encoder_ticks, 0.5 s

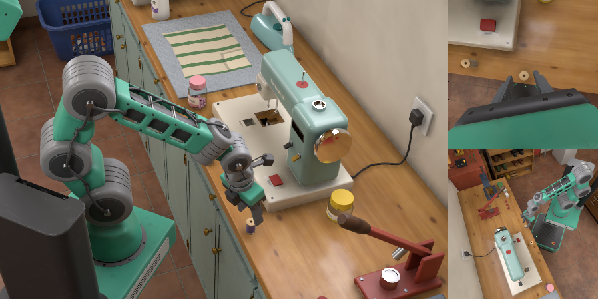R joints 54 -25 35 123 -9 33 -24, 302 -259 75, 24 -11 -96, -42 -91 0, 52. Torso joints 537. Camera -733 -633 1302, 68 29 -68, 42 -91 2
2666,1763,2451,3449,1948,2420,1779,52,537

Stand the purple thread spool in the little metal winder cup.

2664,1768,2458,3451,1952,2406,1776,52,537
